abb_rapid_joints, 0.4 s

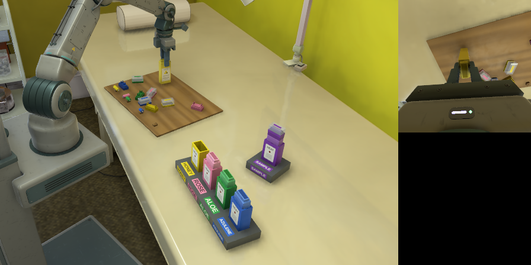R joints -27 47 -21 76 17 60 20, 659 153 111, 0 0 -100, -30 -96 0, 23. Torso joints 514. Base. Camera -377 -1025 886, 59 55 -59, 70 -71 4
MoveAbsJ [-26.7,47.2,-21.0,75.6,17.4,60.1,20.5], vmax, fine, tool0;
g_MoveTo 23.2;
Set_torso [513.6];
Set_base [0.0,0.0,0.0];

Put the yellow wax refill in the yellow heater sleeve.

MoveAbsJ [-26.1,39.0,-23.4,80.8,16.0,63.2,22.3], vmax, fine, tool0;
g_MoveTo 20.1;
